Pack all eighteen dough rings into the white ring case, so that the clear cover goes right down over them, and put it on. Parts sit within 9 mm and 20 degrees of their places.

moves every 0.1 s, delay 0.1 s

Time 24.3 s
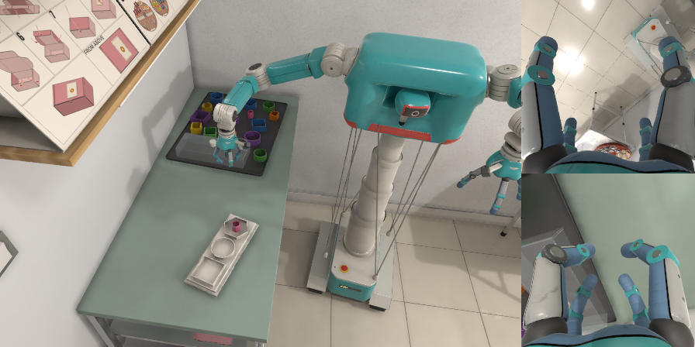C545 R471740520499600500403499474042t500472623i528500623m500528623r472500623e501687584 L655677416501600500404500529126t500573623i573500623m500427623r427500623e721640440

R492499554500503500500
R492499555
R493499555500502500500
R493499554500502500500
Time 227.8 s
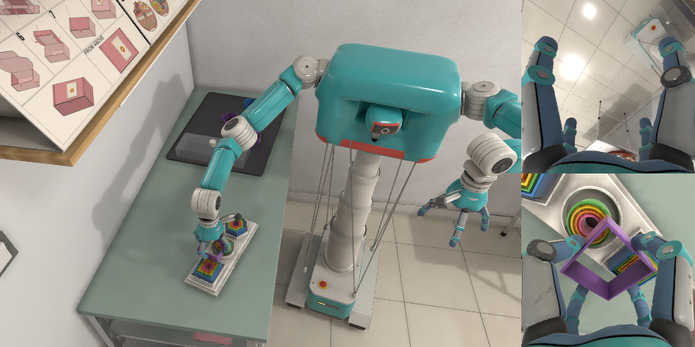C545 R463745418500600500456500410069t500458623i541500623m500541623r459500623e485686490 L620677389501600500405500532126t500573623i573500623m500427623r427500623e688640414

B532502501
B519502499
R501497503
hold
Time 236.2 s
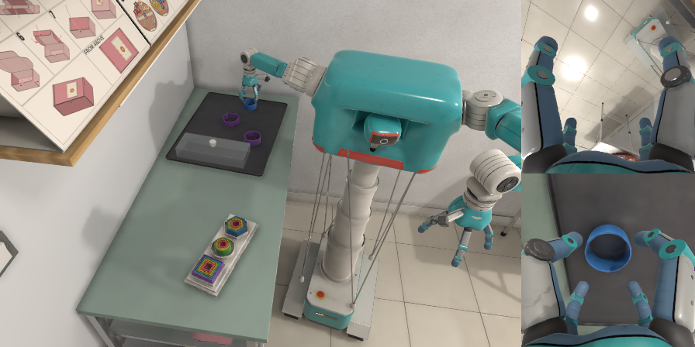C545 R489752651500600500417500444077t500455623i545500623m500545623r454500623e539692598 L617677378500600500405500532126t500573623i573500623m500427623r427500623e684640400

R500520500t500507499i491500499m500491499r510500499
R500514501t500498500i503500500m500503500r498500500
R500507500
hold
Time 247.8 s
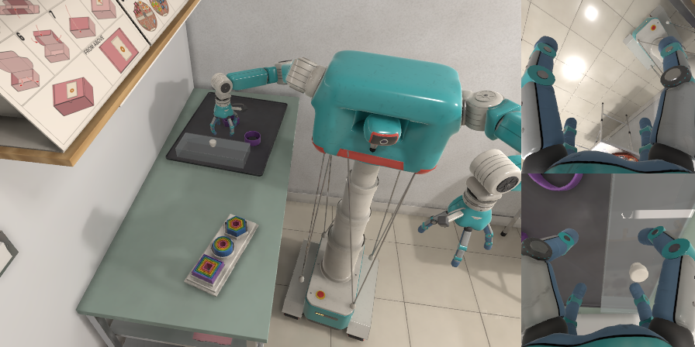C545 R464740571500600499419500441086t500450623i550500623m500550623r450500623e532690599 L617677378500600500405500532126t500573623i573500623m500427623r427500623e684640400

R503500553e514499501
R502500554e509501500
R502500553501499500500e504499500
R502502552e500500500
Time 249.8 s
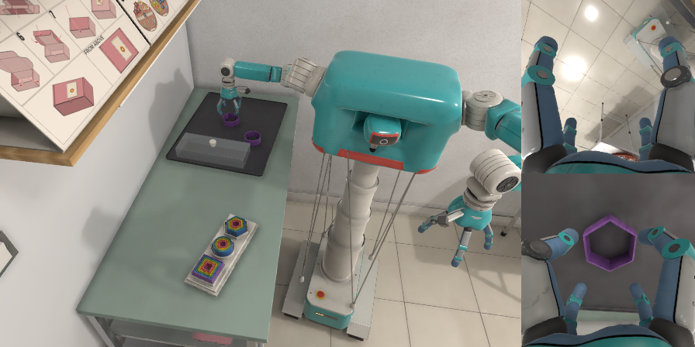C545 R466748617500600500420500440086t500450623i550500623m500550623r450500623e536693598 L617677378500600500405500532126t500573623i573500623m500427623r427500623e684640400

R500520498
R500523499
R501520500
R501514500
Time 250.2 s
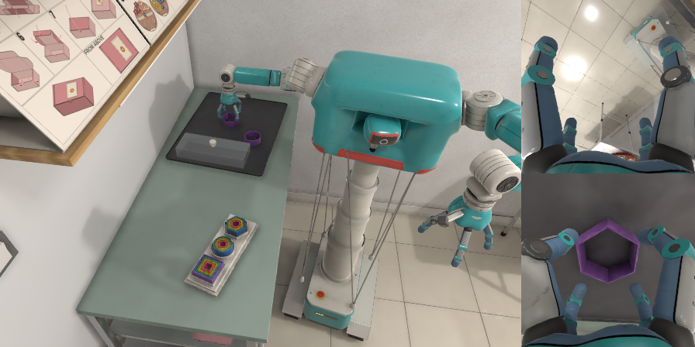C545 R466756617500600500420500440086t500450623i550500623m500550623r450500623e535697596 L617677378500600500405500532126t500573623i573500623m500427623r427500623e684640400

R500507501
R500502501
R500499500
hold
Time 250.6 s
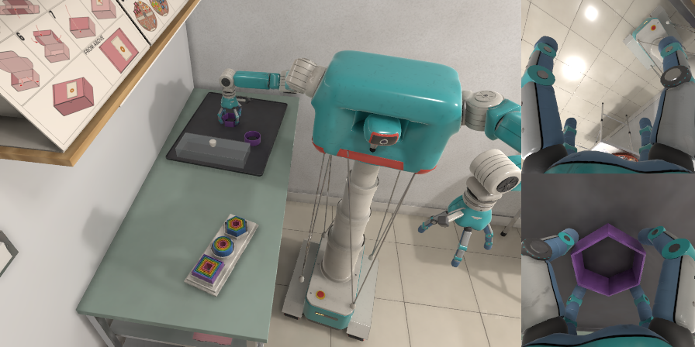C545 R466761617500600500420500440086t500450623i550500623m500550623r450500623e535698595 L617677378500600500405500532126t500573623i573500623m500427623r427500623e684640400

Rt500505500i495500500m500496500r504500500
R500499500500499500500t500506500i489500500m500489500r511500500
Ri495500500m500494500
Rt500505500i495500500m500495500r505500500
Rt500501500i498500500m500498500r501500500
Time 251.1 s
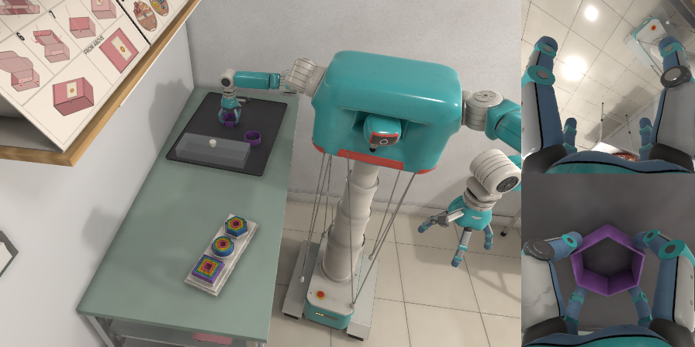C545 R466761617500600500420500439075t500455623i544500623m500544623r456500623e535698595 L617677378500600500405500532126t500573623i573500623m500427623r427500623e684640400

Rt500505500i490500499m500491499r508500499
R500497501t500510499i484500498m500484498r516500498
R500491501t500513498i481500496m500481496r519500496
R500482500
R500469500
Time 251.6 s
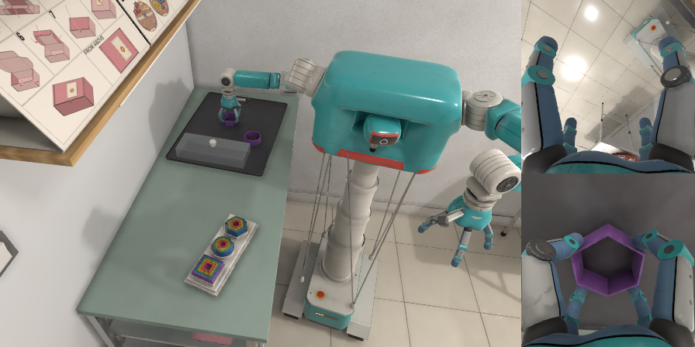C545 R466759617500600500420500439072t500457623i543500623m500542623r458500623e535698595 L617677378500600500405500532126t500573623i573500623m500427623r427500623e684640400

R500460498i482500497m500483497
R500459486500501500500
R500465471499502500500e506497501
R501478458499503500500
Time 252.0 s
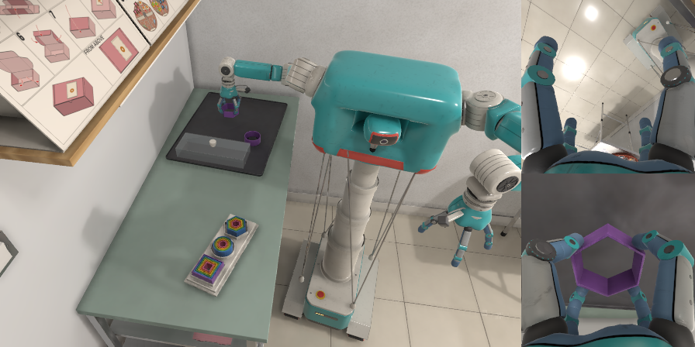C545 R466744614500600500420500440072t500457623i543500623m500542623r458500623e537692598 L617677378500600500405500532126t500573623i573500623m500427623r427500623e684640400

R500490450
R499496448500502500500
R499499447500503500500
R499500448499503499500
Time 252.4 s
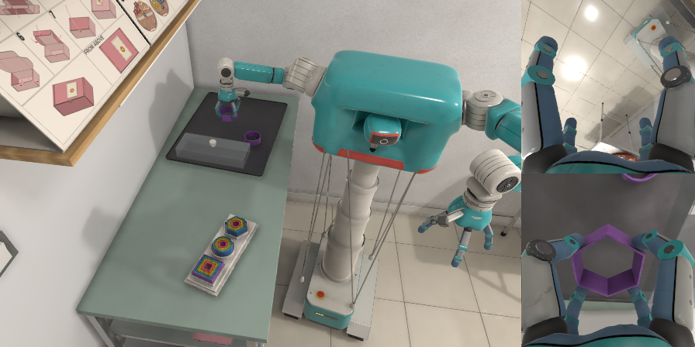C545 R466738593500600500418500443072t500457623i543500623m500542623r458500623e538696596 L617677378501600500405500532126t500573623i573500623m500427623r427500623e684640400

R498499448499503499500
R496498447500503500500e482509493
R495498447500503500500e478500498
R496499448e474497499
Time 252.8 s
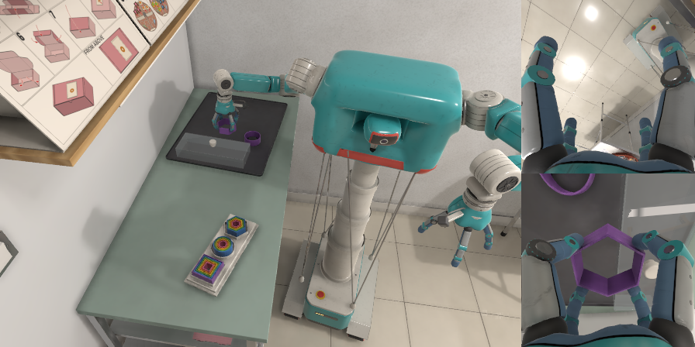C545 R465738570500600500415500447072t500457623i543500623m500542623r458500623e533701592 L617677378500600500405500532126t500573623i573500623m500427623r427500623e684640400

R495499448499502500500e469493499
R494499448499503500500e463490498
R494499448499503500500e460490494
R495499448499503500500e456488490
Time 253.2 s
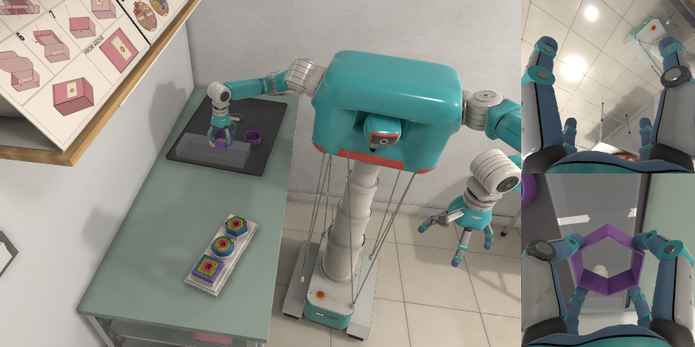C545 R463738547500600500413500450072t500457623i543500623m500542623r458500623e519698592 L617677378500600500405500532126t500573623i573500623m500427623r427500623e684640400

R496498448500503500500e454488485
R499498448500503499500e455490480
R502498447499503499500e457491476
R506499449499503500500e461493473
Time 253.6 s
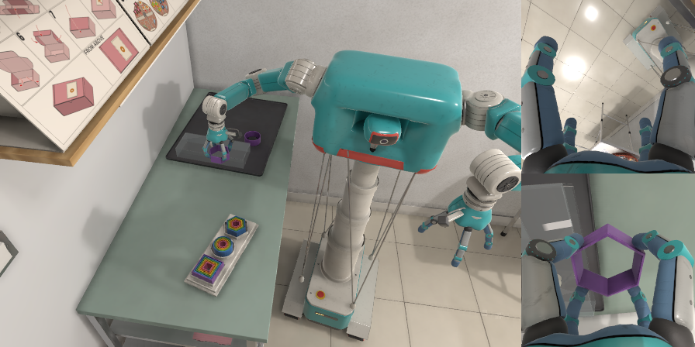C545 R462738523500600501411500454072t500457623i543500623m500542623r458500623e499693585 L617677378500600500405500532126t500573623i573500623m500427623r427500623e684640400

R510499449499503500500e466500467
R514498449499503500500e467498464
R516498449500503500500e469501460
R516498450500502500500e472501456
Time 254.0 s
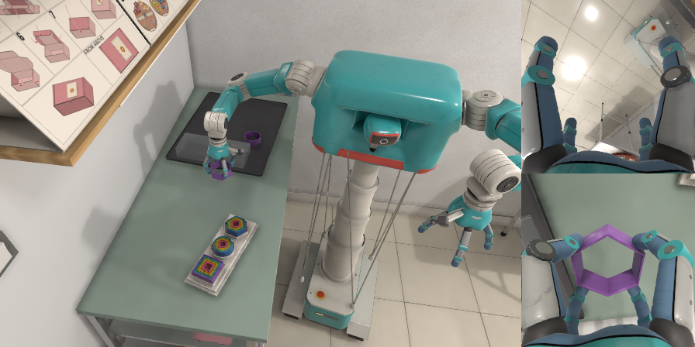C545 R466738501500600500409500458072t500457623i543500623m500542623r458500623e482691571 L617677378500600500405500532126t500573623i573500623m500427623r427500623e684640400

R516498450499502499500e475501454
R516498450499503499500e480504451
R516499451500503500500e484504449
R516499450500503500500e490507448
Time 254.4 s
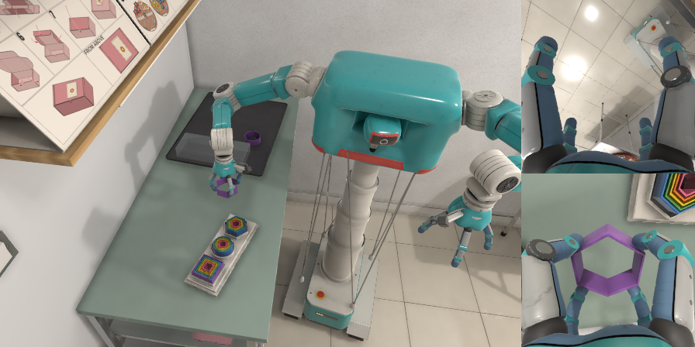C545 R472738478500600500408500462072t500457623i543500623m500542623r458500623e471693550 L617677378500600500405500532126t500573623i573500623m500427623r427500623e684640400

R515500451499502500500e494507449
R514505455499502500500e497505454
R512511463e502508462
R508513476499501500500
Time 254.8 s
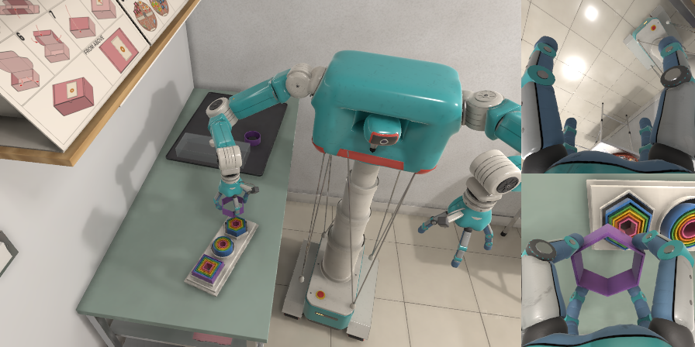C545 R479740457500600500406500466072t500457623i543500623m500542623r458500623e468695528 L617677378500600500405500532126t500573623i573500623m500427623r427500623e684640400

R504512488
R501506497
R501501500
hold
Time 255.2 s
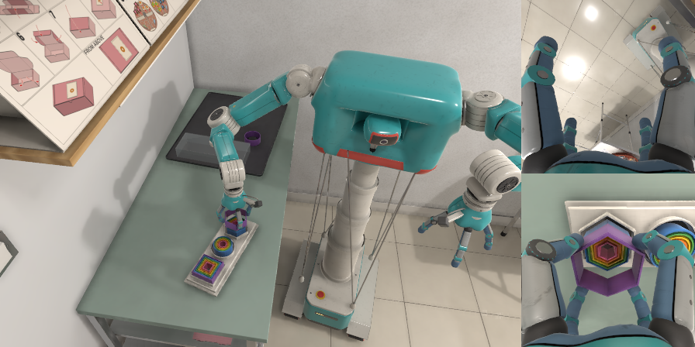C545 R481745450500600500406500467072t500457623i543500623m500542623r458500623e470698521 L617677378500600500405500532126t500573623i573500623m500427623r427500623e684640400

hold
hold
hold
R500498502
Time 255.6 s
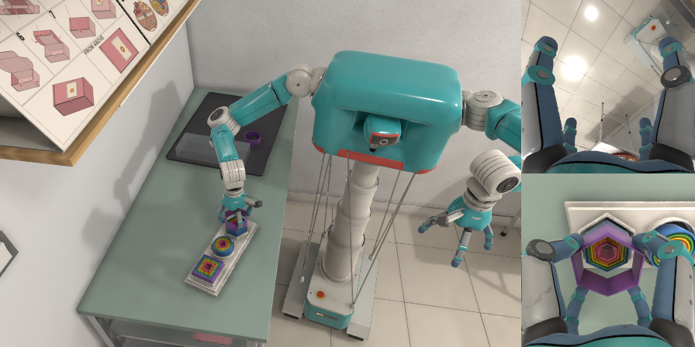C545 R481745450500600500406500466072t500457623i543500623m500542623r458500623e470698521 L617677378500600500405500532126t500573623i573500623m500427623r427500623e684640400

hold
hold
hold
R500503502
